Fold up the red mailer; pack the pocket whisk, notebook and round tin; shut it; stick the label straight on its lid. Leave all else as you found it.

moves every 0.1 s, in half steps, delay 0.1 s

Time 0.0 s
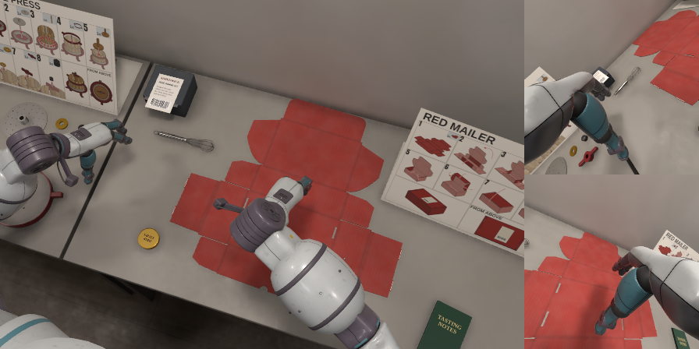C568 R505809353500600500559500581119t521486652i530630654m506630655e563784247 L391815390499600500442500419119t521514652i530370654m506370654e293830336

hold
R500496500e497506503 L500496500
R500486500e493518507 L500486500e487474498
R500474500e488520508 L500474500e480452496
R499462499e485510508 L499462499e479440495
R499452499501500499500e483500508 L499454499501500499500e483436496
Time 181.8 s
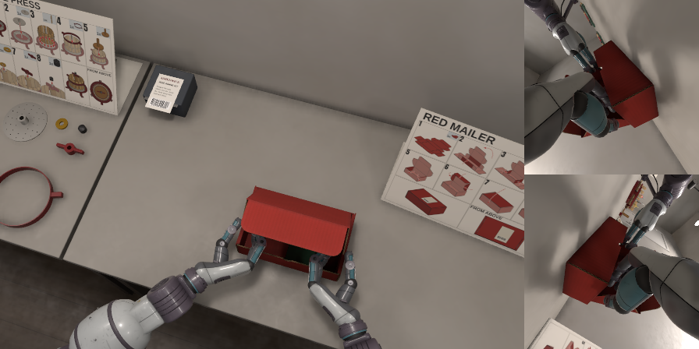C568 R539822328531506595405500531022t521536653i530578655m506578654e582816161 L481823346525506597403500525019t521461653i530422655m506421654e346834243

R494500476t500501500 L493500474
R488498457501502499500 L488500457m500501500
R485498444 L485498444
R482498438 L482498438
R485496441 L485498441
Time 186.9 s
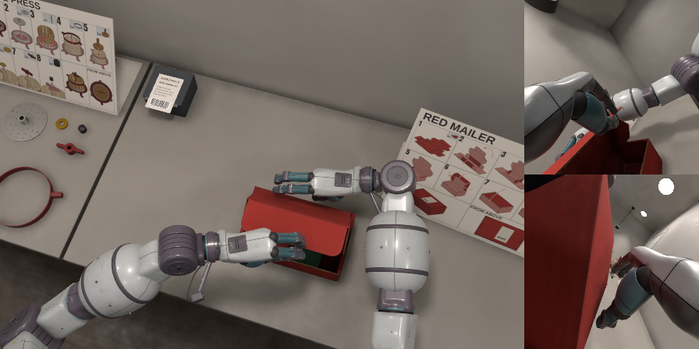C568 R515821369439578516421439499106t521495653i529621655m506621654e558803256 L510791321573567510433574491005t522455653i530429655m506429655e358823280

R493502490504504496500e514512477 L502510511
R495502491502504496500 L502512509
R497502494503502497500 L503518506503500495500
R497502494503500497500i501500500 L500524500508500488500
R497502497503498497500 L497530497512500484500t499499500
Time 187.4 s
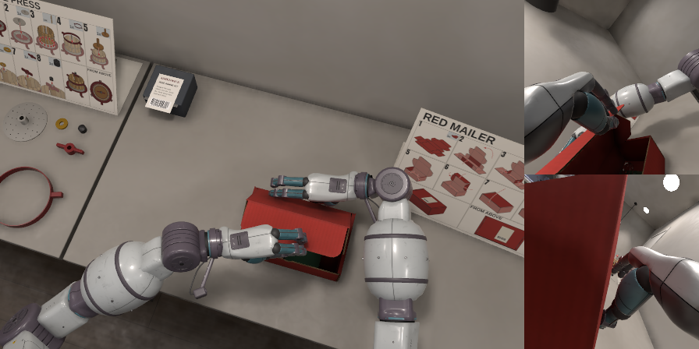C568 R514821367443580520419442500106t521495653i529621655m506621654e561806252 L511794324574566510435575492006t522456653i530429655m506429655e357823280

R497502497504498499500 L497532497514500482500m500501499e480508472
R497504497504498499500 L500536500514500485500
R499504496504496496500t501500500i502499500 L500540500513500491500t499498500m500502499
R499504496504496496500 L500542500512500495500
R497504494506496497500t502500499 L500542500510500496500
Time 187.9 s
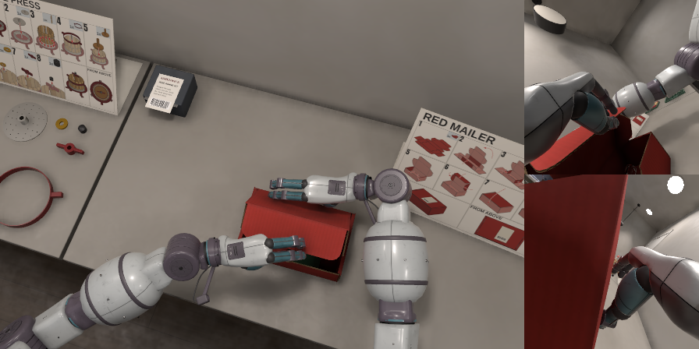C568 R513821366444580522418444496106t521495653i529621654m506621654e561806251 L511802323582554517445583502007t522456654i530429655m506428655e353825273

R497504494507496496500 L500540500510498499500m500503499
R497504494506496495500 L501536501508498506500t499498499e496500496
R500506494506496495500 L501532504508496512500t500500499m500504499
R500506494506496495500t501499500 L501530507509496513500t500501500
R499506493506496495500 L501532504505498514500
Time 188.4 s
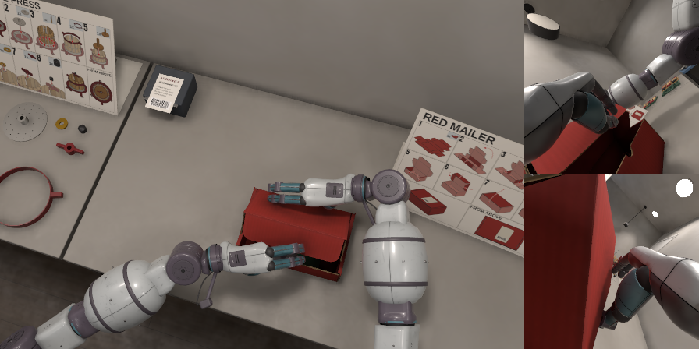C568 R513822365446581525416447491105t521496653i530621654m506621654e562807250 L511811323581554523443582508004t521453653i530429655m506428655e353827269

R497506494507494493500t501499501 L501528501501498513500
R497506494507494493500 L501524501499496514500
R499506493506496495500 L501524501498496515500
R500506494504498496500 L501518504e505500503
Rt502502501 L501510504498498504500e501500504
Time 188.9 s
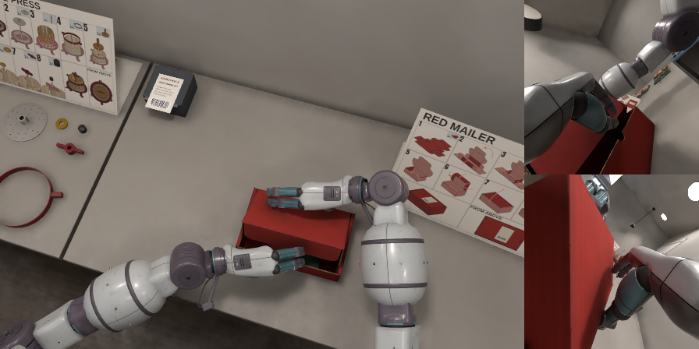C568 R512823364450582528414452485107t521493653i529621654m506621654e562807249 L511818324573563526433574509005t521455653i530429655m506431654e352826271

Le500500503
R499504499500498500500t502502500i503498501 Lm499500500
Rt503503500 Lm499499500
R499504496500496497500t502501500i501497501 L500502497
R497506494500492494500t501504501i500495501m500498500 L502506493499498501500m500498501
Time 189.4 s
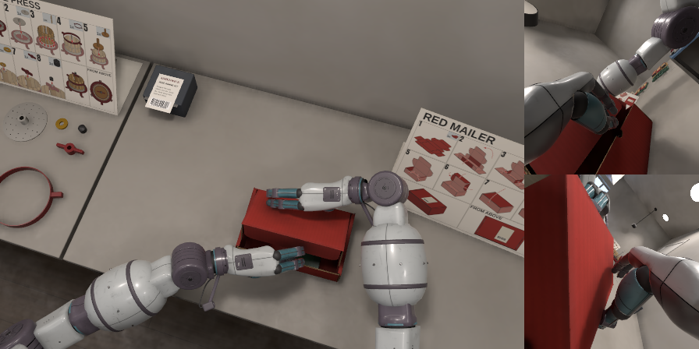C568 R513823364450582529413453484106t521495653i530622655m506621654e563807249 L511820324572564526432573508004t521455653i530429655m505431654e352826272

R496506493502490493500t500505501 L503508492500496500500
R496508493500490492500t500504501i502496501 L503510492500496500500
R497508494500492492500t500501500 L503506492
R497510494502494490500t501499500i503497501m500501500 L502504493500498500500m500497502
R497510497502494490500t501498500i503498501 L500504494
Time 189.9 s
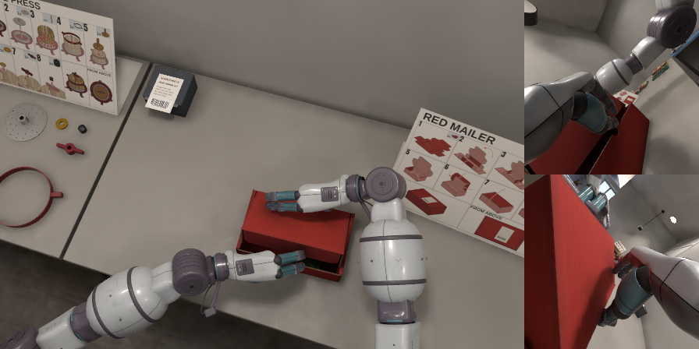C568 R512823363452584526413456478101t521498654i527622654m506619654e563805251 L511822322571565528432573506004t521455653i530429655m506431653e353828268

R497510497501494489500 L498502491m500496502
R496510496502494487500 L496498490
R495512494502494487500t500503500i503495501m500499500 L498496489
R495512494502494487500t500507501i503492501m500498500 L495494486
R496514496502494485500t500508501i503492501m500497500 L491494484m500497501
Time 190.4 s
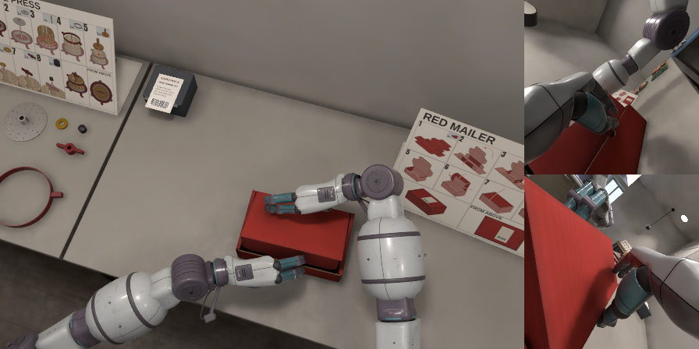C568 R512824362457586525411463475104t521497654i527622655m506620654e563804252 L511822319571565528432573506005t521455653i530429655m506429655e353829265

R497514497502492485500t501505501i503493501m500499500 L482490486t501502500i500498500m500496500
R497510500502492485500t501501500i502497501m500501500 L475484487t501500500i500499500m500501499
R497510500504494486500t501498500i501498501 L465480491498500504500t500503500i500496500m500499499
R499508499502494487500t501497499i501499500m500502500 L458476495497502508500t500501500i500499500m500502499
R499508499502496487500t501496499i501500500 L450476507492504521500t500504500i500497500m500497500
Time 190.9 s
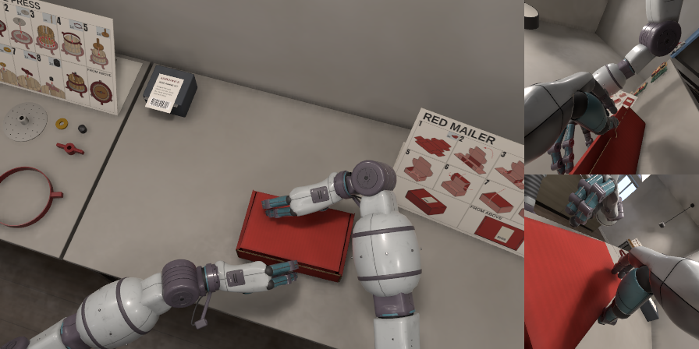C568 R511826362465590525409473469097t521501654i529619655m506619654e564802253 L505818316570565529431572505008t521456653i530428655m506427655e348828262

R497508500503496489500 L443476524484506536500t500501500i499500500m500499500
R497510500502496490500t500496499i502501500m500502500 L440474538479506548500t500504500i500497500m500496500e488440589
R499510501502498490500 L434474546477506558500t500501500i500499500m500500499e498426609
Rt500498500i503501500m500501500 L429474550474504561500t500503500i500496500m500497500
Rt500501500m500499500 L426476556473500559500t501500500i500499500m500500501
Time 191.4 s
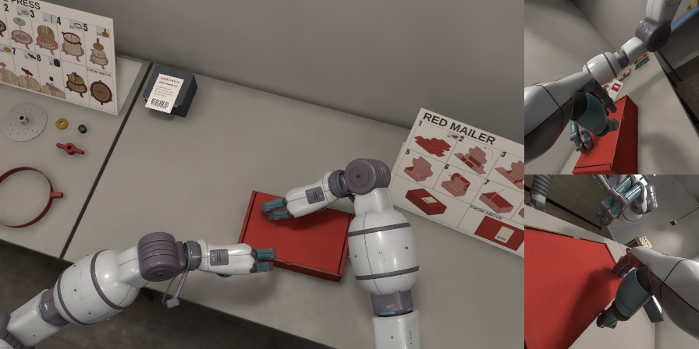C568 R511827362472592526408481466104t521496653i528621654m506621655e564800254 L489813322545588516411545501016t521460653i530424655m506424654e343815279

R500500500i502499500m500499500 L429478564476490548500t500503500i500496500m500496501
R500486503t500507501i501496501m500498500 L432482574481476536500t500506500i500494500m500494500
R498474504t500511501i501492501m500497500 L432488586487458522500
R501466504t500516501i500489501m500495500 L430490598494444511500
R504470502499500499500t500513501i500491501m500495500 L428492602498436507500
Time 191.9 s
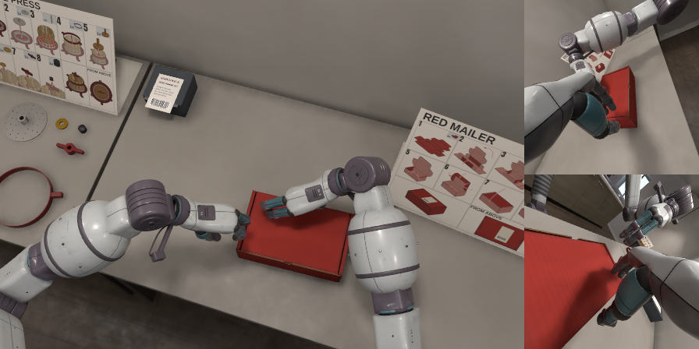C568 R511824363473593526407482466096t521502654i530617655m506619654e565799255 L469809339508600501402508479027t521466653i530418655m506418655e342798296

R508470500497504497500t500495499i500503499m500499500 L428494605498434507500
R516474497495508497500t500494499i500503499m500497500 L431496605498436504500
R523478493495512497500t500497499i500499499m500494500 L432496604501440504500
R530480486492514497500i500493500m500491500e529488485 L434500600505446503500
R536478484489518494500t500504500i500495500m500495500 L435504596508454500500
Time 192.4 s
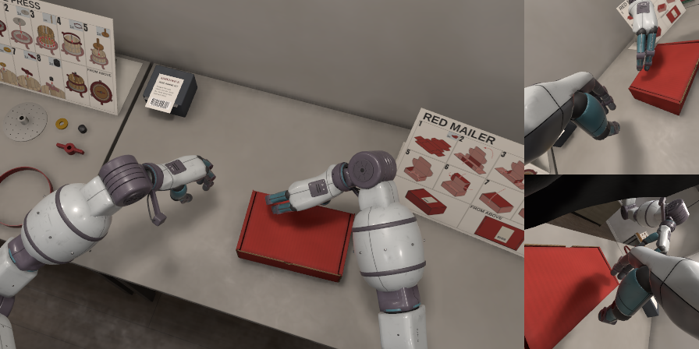C568 R515817362477594524405484472086t521506654i530613655m506613654e567796255 L450807367503600500429502429029t521467653i530417655m506417655e337794296

R539478484489520494500t500503500i500495500m500495500 L434512594513462496500
R536480484489518494500t500504500i500495500m500494500 L433518596517468495500
R536480484488518495500t500506500i500493500m500492500 L433522593522474494500
R536478484488520495500t500509500m500495500 L436524590525480491500
R538480482489520494500t500510500i500494500m500495500 L436528587526486490500
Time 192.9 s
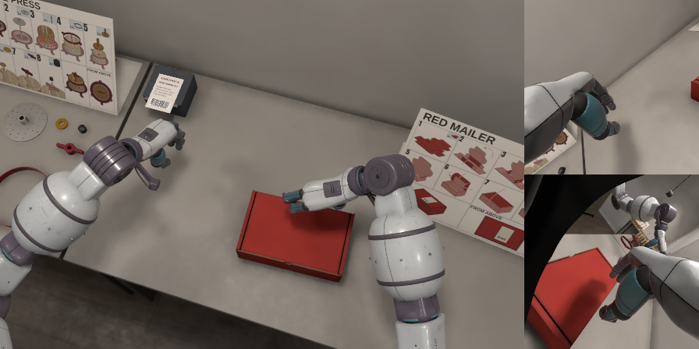C568 R525811357486597518401487490070t521512654i530603655m506602655e575792251 L432810393505599512458513410029t521467653i530417655m506417655e335795293

R538478482489518494500t500509500i500495500m500494500 L437528586529488490500
R536478484489518494500t500508500i500492500 L437528586529486490500
R538478485488520492500t500503500m500495500 L439532585527486492500
R539478484488520492500t500503500i500495500m500495500 L456524561522490494500
R539478484488520495500t500504500i500494500m500494500
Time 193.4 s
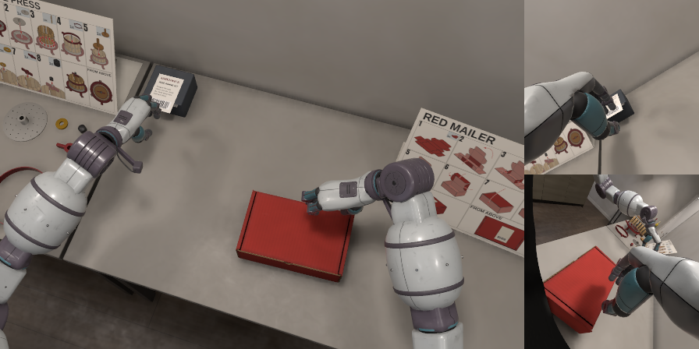C568 R535805352494599510401493510049t522524654i530593655m506594655e582789246 L416816418511593534472536411030t521467653i530417655m506417655e333800287

R539480484488518495500t500507500m500493500 L498502504
R538480482489518494500t500504500i500494500
R528486489493514495500t500505500i500494500m500495500
Rt500502500i500498500m500499500
Rt500508498i500496499m500497499
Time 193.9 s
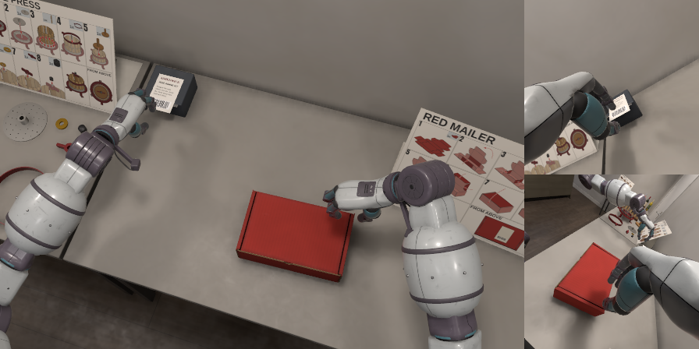C568 R545800347500600500404500526034t522530654i530585655m506585655e587785243 L414818421512591539474541413030t521467653i530417655m506417655e334802286

Rt500502500i500498500m500498500
Rt500504499i500496500m500498500 L500502500
R501500499t499498500i500501500m500501500 L501510504509500498500
Rt500499500i500501500m500499500 L504524510523500493500
L504536513532500490500
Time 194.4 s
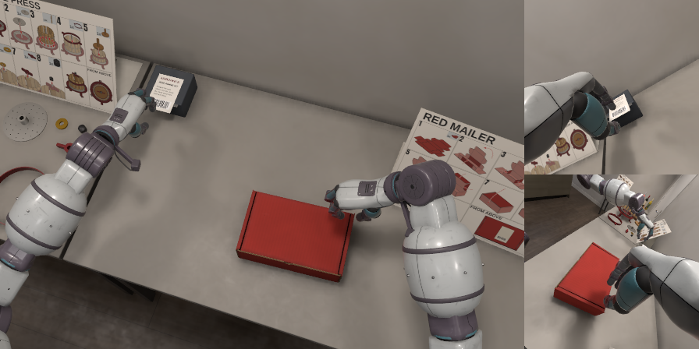C568 R545800347500600500404500527025t522536653i530581655m506582654e587785243 L414818422512590541474543414030t521467653i530417655m506417655e334803286

Rm500499500 L503540516533500489500
L505538517534500491500
L508538517534500491500
L507534520529500493500
L508526527523500493500t500498500i500501500m500501500
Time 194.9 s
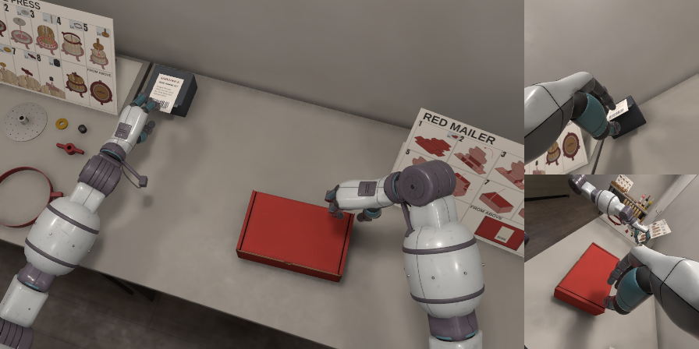C568 R545800347500600500404500527028t522534653i530582655m506582654e587785243 L415827427520573565478568430030t521467653i530417655m506417655e344819274

L510514532516498497500t500497500i500502500
L508508530509498498500t500499500i500501500
L508502527t500497500i500503500m500504500
L508502527t500497499m500501499
L506500519t500499500i500501500m500501500
